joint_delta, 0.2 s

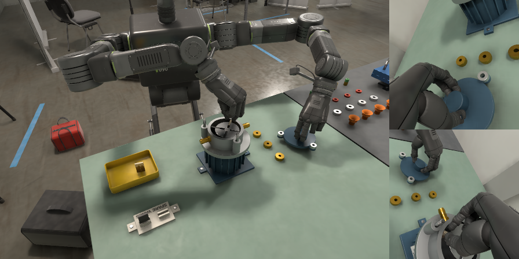R joints 112 10 -84 93 -97 65 -147, 474 133 963, 0 0 -100, 58 82 0, 0, tips 15 37 124, 16 56 125, 6 44 73, -10 40 65, -21 39 59. L joints 124 84 -116 104 109 -53 -30, 471 386 845, 0 0 -100, -73 68 0, 28, tips 15 -25 124, 24 -68 125, 5 -68 125, -10 -43 56, -22 -42 51. Torso joints 176. Base. Camera 1037 -51 1417, -76 10 -65, 17 98 -5

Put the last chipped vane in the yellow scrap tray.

R500500500500499500500502t500497501i500503501m500500502r500500501l500500501 L501500501500500499501485t502477493i498514495m501510497r500500500l500500500 B500500500
